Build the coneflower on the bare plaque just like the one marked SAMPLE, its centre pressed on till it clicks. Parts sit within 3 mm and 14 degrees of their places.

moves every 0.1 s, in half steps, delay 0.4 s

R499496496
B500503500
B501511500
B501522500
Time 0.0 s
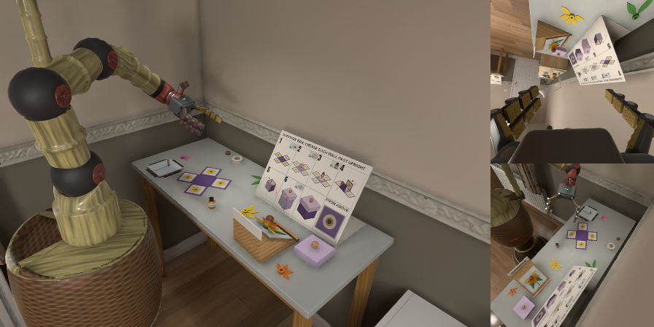C528 R471618544581540458542511590132e399544480

B502533500
B502542500
B502548500
B503551500
B503551500
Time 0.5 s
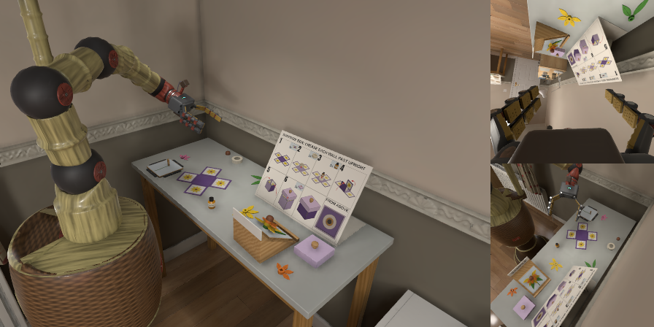C528 R469618552581541458542510590132e398545489

B502547500
R500496494 B502541500
B502533500
B501523500
B500512500
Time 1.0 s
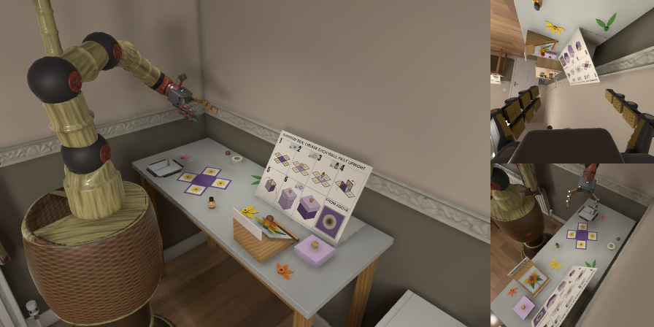C528 R463618577581540457542511590132e392544512

hold
hold
hold
hold
hold
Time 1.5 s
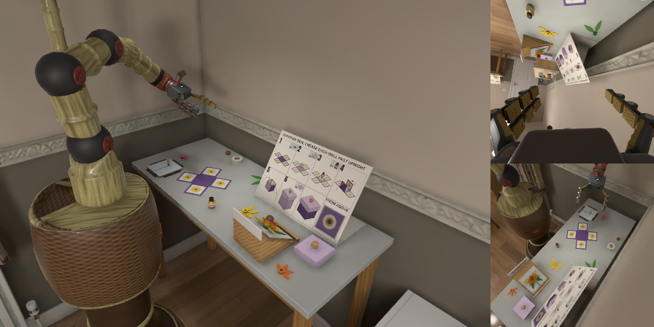C528 R461618587581540457542511590132e389544522

hold
hold
hold
R514510500514506500460
R534526506528512500460
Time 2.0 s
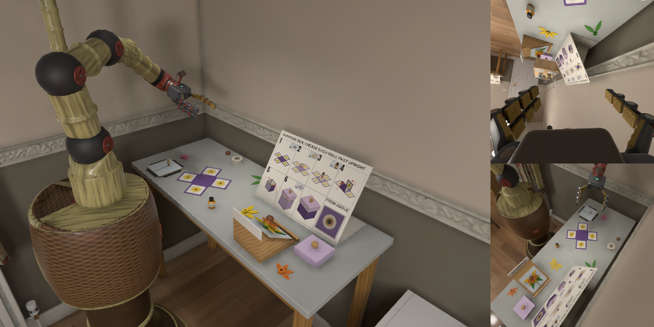C528 R461618587581540457542511590132e390544523

R554544511542520503460e527510518
R565554517552524504500
R572560524558530504500
R572562529559534505460
R571562537559538505460
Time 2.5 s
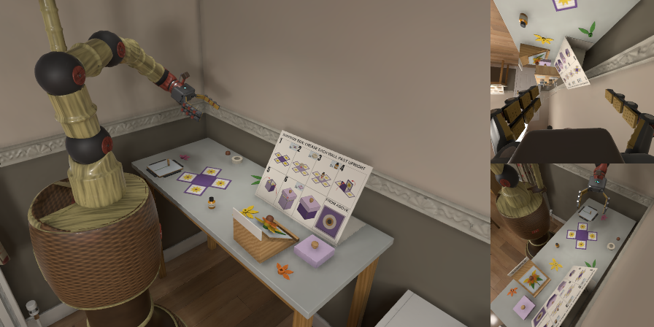C528 R466622588578546458548499588132e391545523

R569560541558540507460
R568560548557542508460
R567558552555544510460
R565562548551548511460
R565564539548550511460
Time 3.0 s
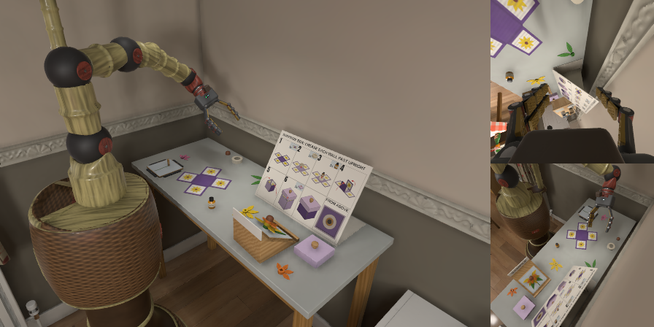C528 R485639596564569464573463558097e402551529

R568566517545552514500
R569566493544554515500
R564560462540558517500
R555556439537560517500
R546550425533560518500
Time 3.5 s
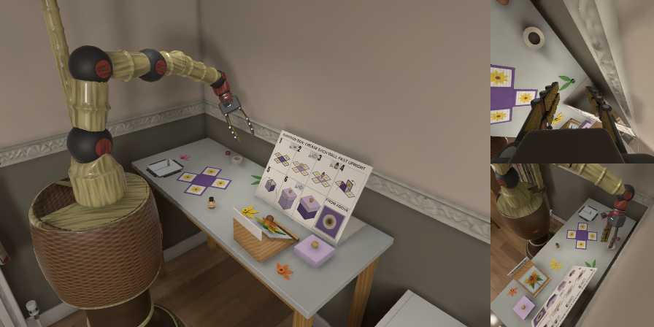C528 R505658608540589477590458495050e422563540

R541550419530560521500
R535550425524558521500
R529552436518552521500
R520550458514542517500
R510542476510532513500
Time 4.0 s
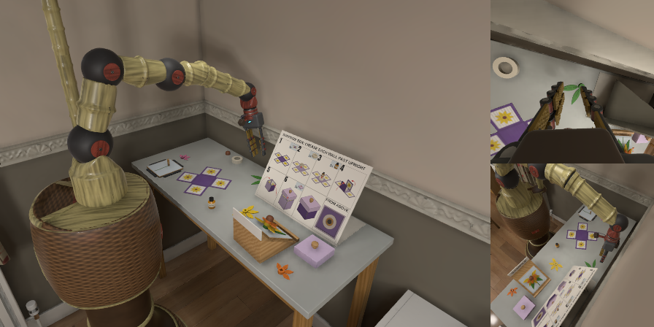C528 R520673594516598491577482439037e437568532

R500522489506518508500
R497504494
hold
hold
Re500520503
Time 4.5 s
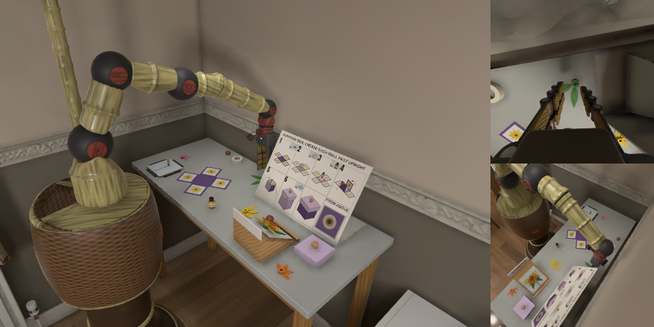C528 R525685584500600500552500415037e447574527

hold
R500498497
R503502497
R506508494
R507516493
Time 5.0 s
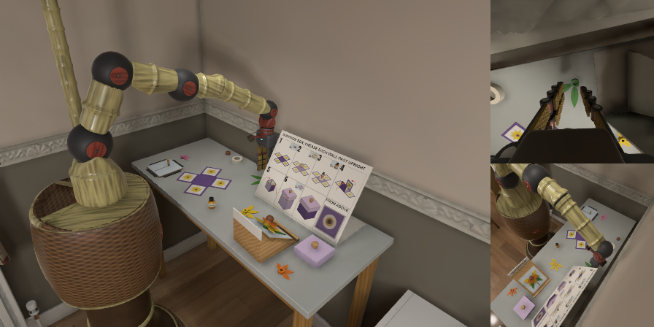C528 R525685584499600500552500415037e446574526

R506520491
R504522493500502497500
R504522496
R500522497
R499516499500500500479
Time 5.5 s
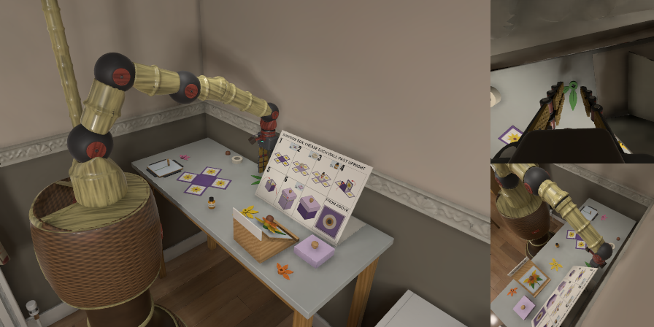C528 R526688583499600500552500415037e448576527

R499506499
hold
hold
hold
hold
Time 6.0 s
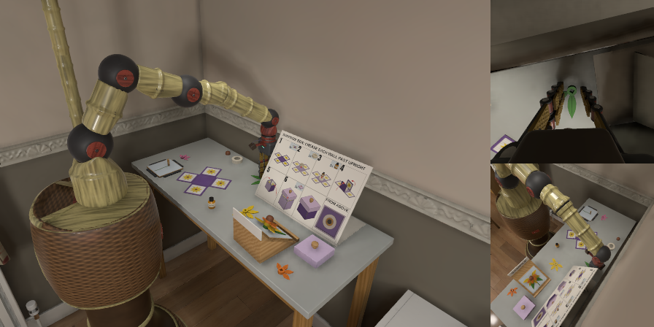C528 R527695583500600500552500414036e449580527

hold
hold
hold
hold
Re501516501
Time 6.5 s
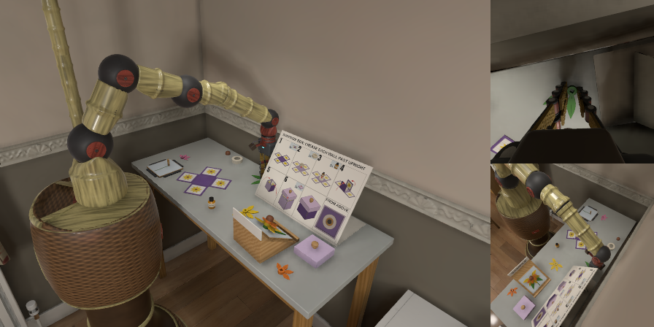C528 R527695583500600500552500414020e449580527

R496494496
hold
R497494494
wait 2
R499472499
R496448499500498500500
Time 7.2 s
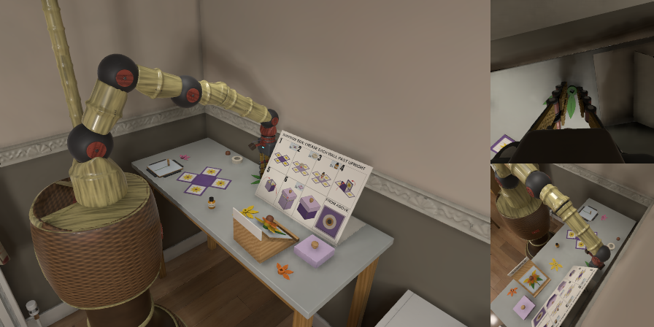C528 R527694583500600500552500414020e449580527

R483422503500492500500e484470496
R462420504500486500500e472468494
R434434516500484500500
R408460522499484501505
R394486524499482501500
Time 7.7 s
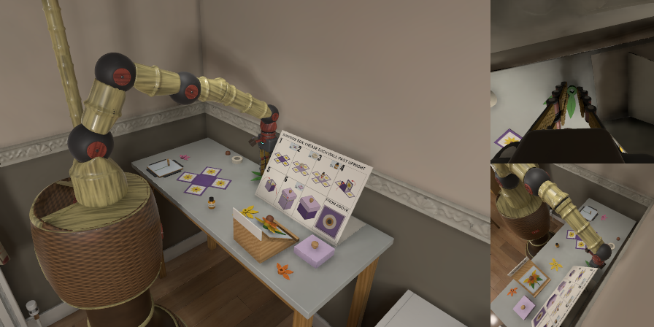C528 R526688583500600500552500415021e448577526

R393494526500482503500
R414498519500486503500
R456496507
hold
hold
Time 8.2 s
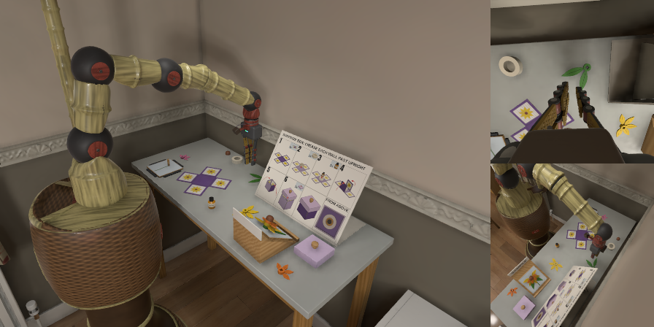C528 R506677588501600500564499424016e434566524

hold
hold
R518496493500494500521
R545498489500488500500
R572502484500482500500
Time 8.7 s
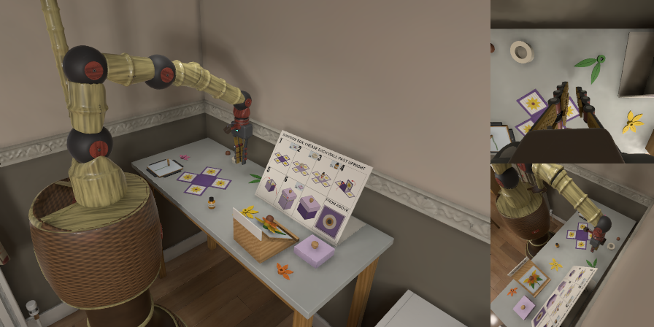C528 R498677590500600500568500426016e429563524

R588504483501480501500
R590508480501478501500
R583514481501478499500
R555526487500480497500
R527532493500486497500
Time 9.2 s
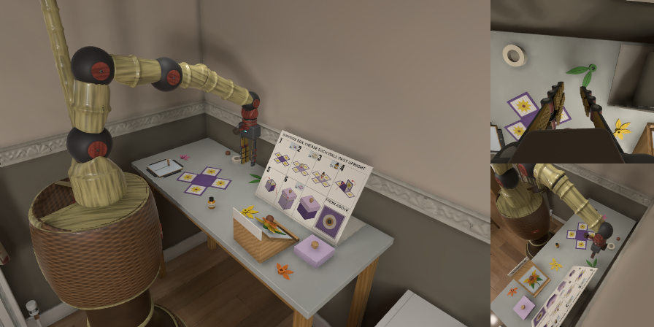C528 R511678587499600500576500435037e437567525

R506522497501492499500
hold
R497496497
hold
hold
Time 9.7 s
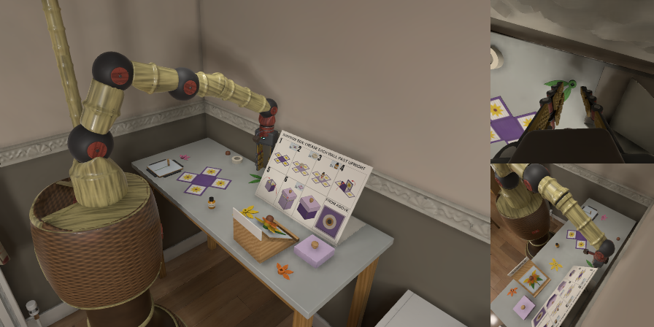C528 R524685585499600500584501447037e447574527

R499508499
R500522497
R499532496500500497500
R500532497
R499524499
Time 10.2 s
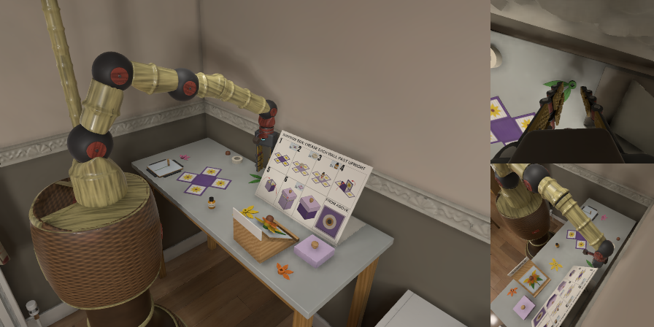C528 R524685585500600500585500447037e446574527

R497516497500500500479
R497510497
hold
R499498499
hold
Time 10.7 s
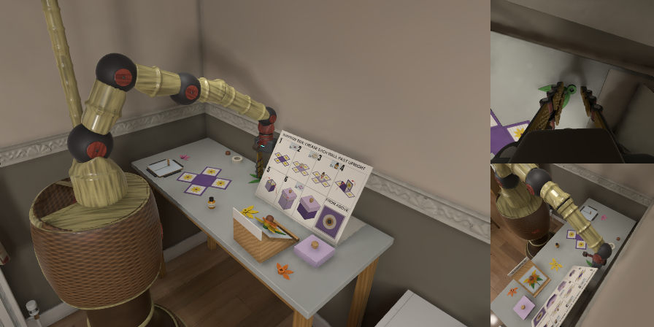C528 R525694585500600500585500447037e448578528

hold
hold
hold
hold
R499474496500500500495
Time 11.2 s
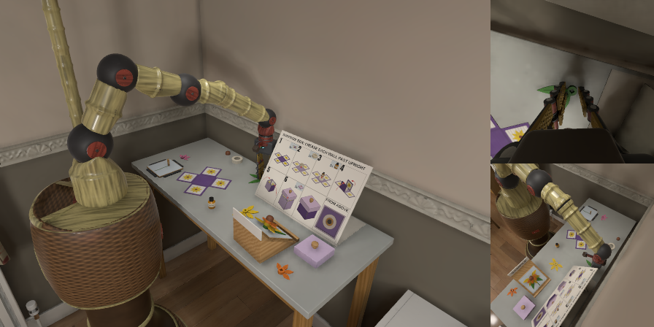C528 R524695585500600500585499447023e448579528

R496450499
R483424503500494500500
R462422504500488500500
R435436512500482500500
R410464517499482501500
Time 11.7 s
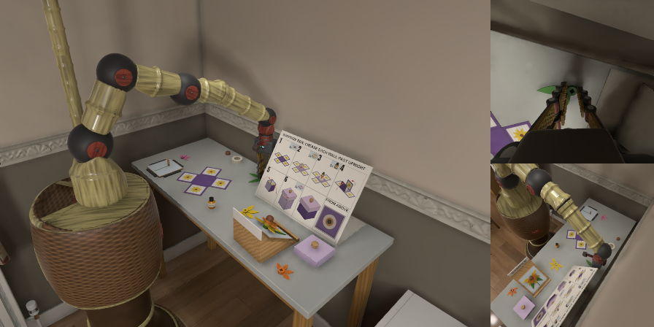C528 R525690585501600500585499447020e447576528

R395486523499482501500
R393494523500482503500
R393498523500482503500
R394498522500482503500
R394498522499480501500
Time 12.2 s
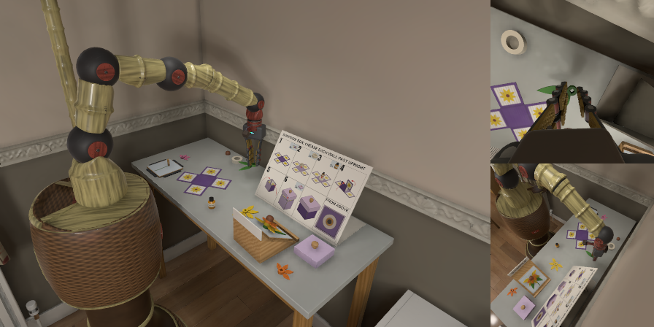C528 R507678589502600500591498459020e434563526

R393496523500480503500
R393496523500482503500
R394496524501482501500
R394498522500482500500
R394498522501482501500
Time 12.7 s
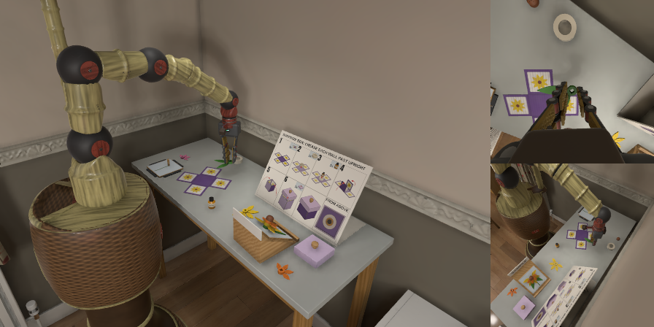C528 R479678596501600500597499475020e420557525

R393498523500482503500
R393496523500482503500
R394496524499482501500
R395496523500482503500
R395498523500482503500
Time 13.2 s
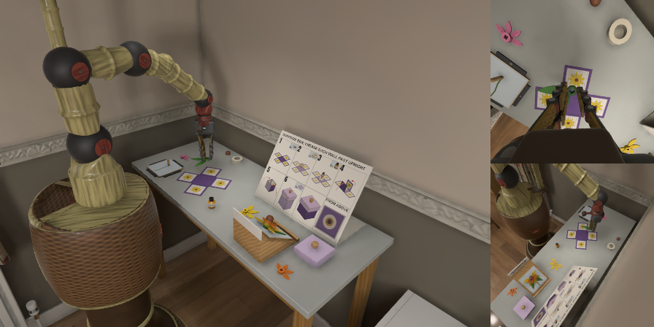C528 R451678603501600500600499491020e408552525

R395498523501482501500
R400498522501482501500
R408498519501484501500
R428504516500488503500
R449508511500490503500
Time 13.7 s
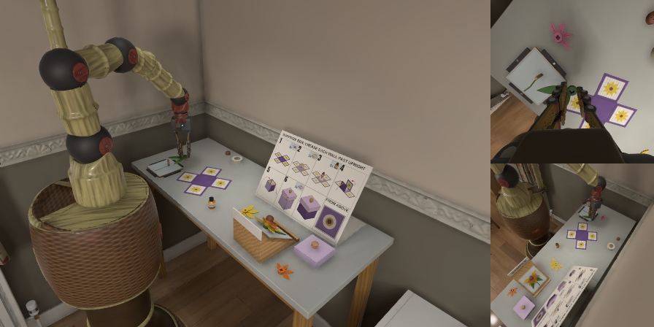C528 R424678610501600500600499508020e397550527

R475506506
hold
hold
Re501490513
hold
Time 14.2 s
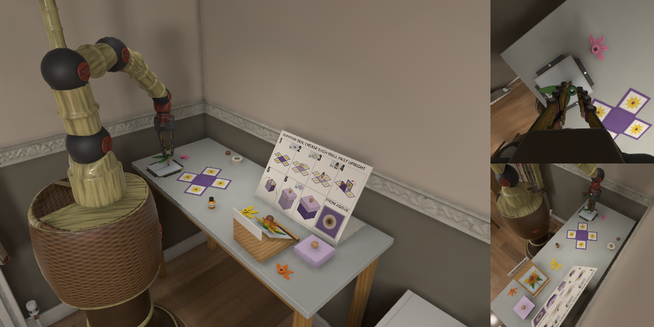C528 R408680614500600499598500518020e392551529

hold
R497502497
R496506499
R496508499
R499508499
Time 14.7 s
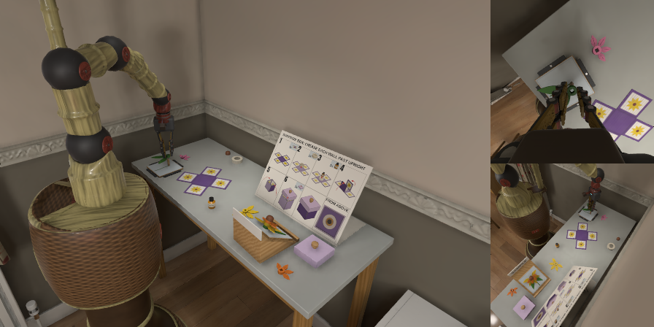C528 R408680614500600500598500518020e392550530

R500510497
R500512497
R499520499
R499528499
R499534496
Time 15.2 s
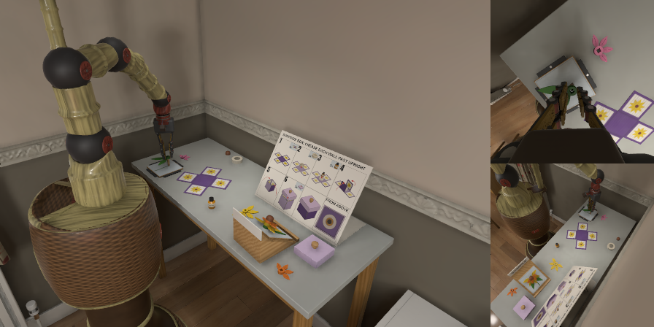C528 R407683614500600500598500518020e392551531

R499532496
R499520496
R500508497
R499500499
hold
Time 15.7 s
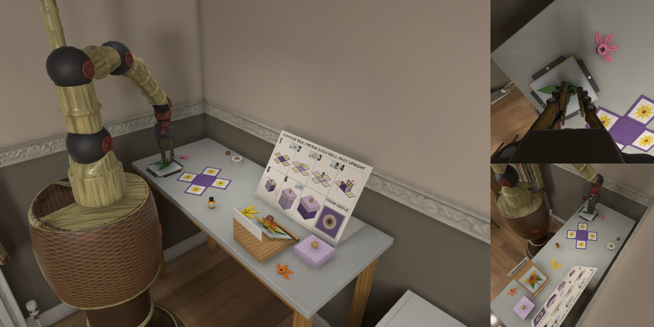C528 R407690614500600499598500518020e392554534

hold
R499498496500502500517
hold
R499498496500500500500
R499496499
hold
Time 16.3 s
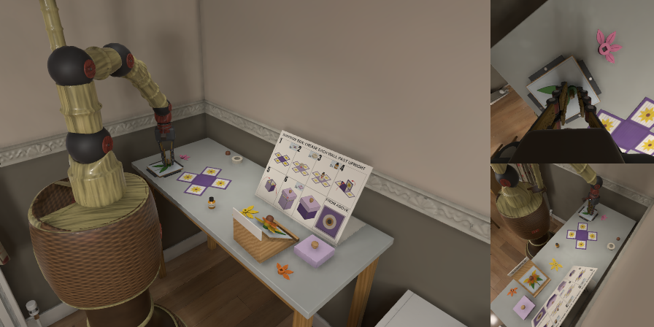C528 R407693614500600500598500518020e393556535

hold
hold
hold
R500474497
R501450496
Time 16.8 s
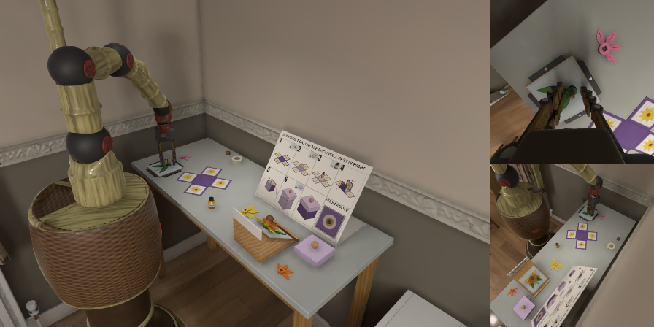C528 R407693614500600500598500518037e393556535

R511430486504500499500
R527432470508502497500
R549450450514502497500
R568476432517502494500
R578494425518502493500
R579496423518502490500
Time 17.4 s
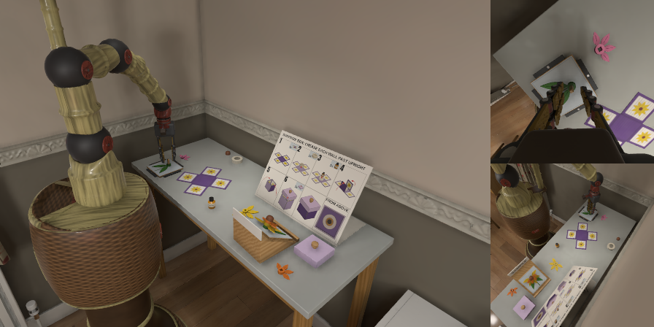C528 R409683612501600502598499517037e392548527

R579496423513502490500
R578496422507502490500
R578498422500502492500
R578498422494502494500
R579498423492504497500
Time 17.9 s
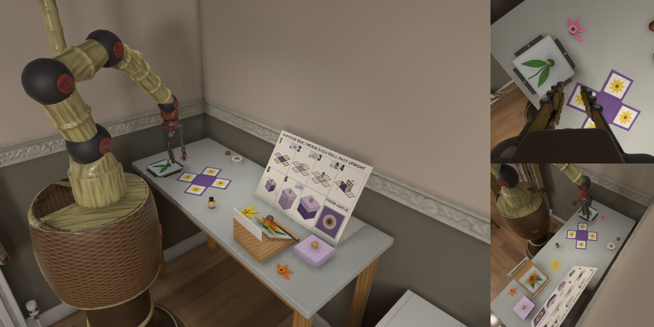C528 R426678597505598517599492515037e394543510

R579496423492504497500
R579496421493502496500
R579494421494502494500
R579496421494502494500
R579498421494502494500
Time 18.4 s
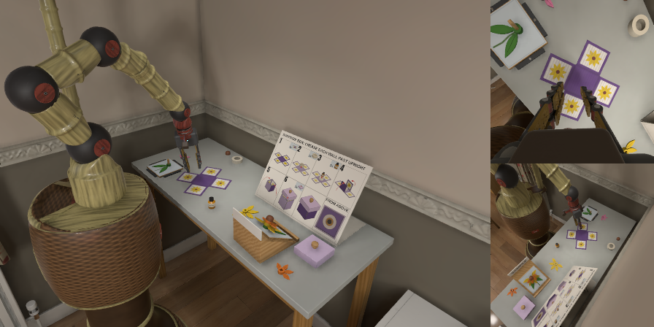C528 R448678575510598517598487513037e398539499

R579498421493504496500
R579496421493504499500
R579496421490502504500
R579496421487502507500
R580496422487502510500
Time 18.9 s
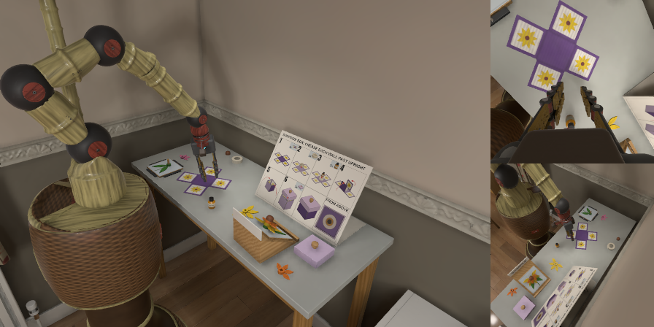C528 R467678556513598514598485512037e401538496

R579498423487502513500
R573504426490502513500
R565512435492502509500
R545524452494502506500
R525530472
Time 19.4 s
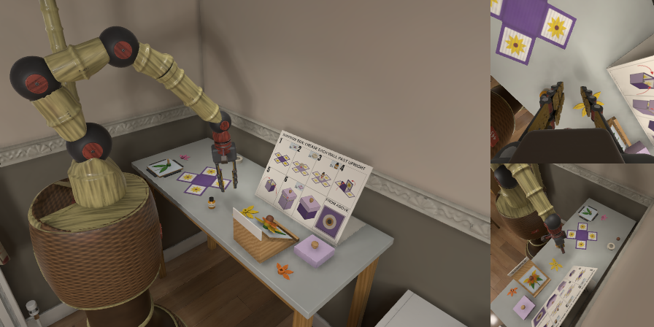C528 R489678534507600505599492511037e417540495

R510520487
hold
Re530480513
hold
hold
